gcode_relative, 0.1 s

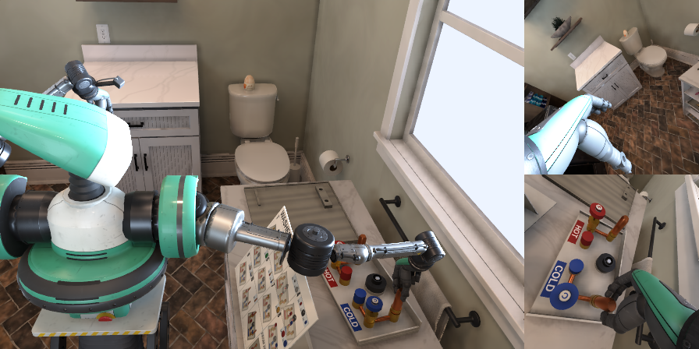R 44 -811 927, -31 3 -95, 94 -10 -31, 25, tips 16 23 124, 24 63 125, 6 63 125, -10 40 66, -21 39 60. L 490 83 1237, 0 0 -100, -100 0 0, 96, tips 15 12 123, 21 -106 124, 4 -106 125, -13 -107 122, -28 -104 102. Base. Camera -760 -317 1884, 83 -7 -56, -6 -100 4

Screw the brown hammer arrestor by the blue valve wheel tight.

T1 G91 G1 X0.0 Y0.0 Z0.0 A0.0 B0.0 C-2.7 S23.3
T1 M100 (index) 0.2 3.0 0.3
